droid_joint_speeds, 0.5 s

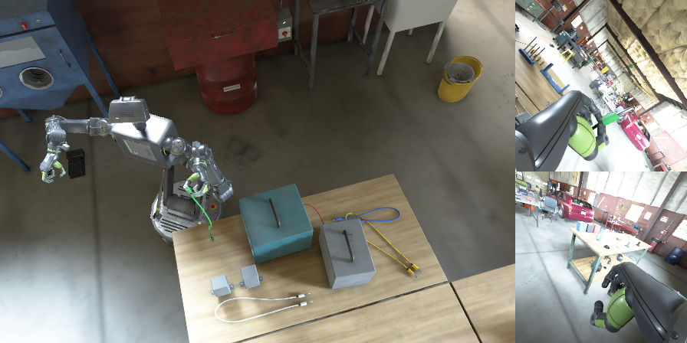R joints 51 78 -11 137 71 -89 72, 402 -300 338, 34 24 -91, 91 -34 25, 16, tips 17 25 106, 17 68 107, 6 44 74, -10 40 66, -22 39 59. L joints 67 62 18 118 43 -100 104, 376 484 612, 96 -27 3, -27 -96 -1, 0, tips 17 -36 106, 19 -53 108, 7 -45 63, -10 -43 56, -21 -41 51. Torso joints 447. Base. Camera 942 1078 2040, -46 -22 -86, -35 94 -6

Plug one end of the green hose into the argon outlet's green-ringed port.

[0.00, 0.00, 0.00, 0.00, 0.00, 0.00, 0.00, 0.84, 0.000, 0.000, 0.000, 0.000, 0.000, 0.000, 0.000, 0.000, 0.000, 0.000, 0.000, 0.000, 0.000, 0.000, 0.000, -0.75, -0.41, 0.56, 0.35, -0.14, 0.00, -0.32, 1.00, 0.000, 0.000, 0.000, 0.000, 0.000, 0.000, 0.000, 0.000, 0.000, 0.000, 0.000, 0.000, 0.000, 0.000, 0.000, 0.000, 0.000, 0.000, 0.000]
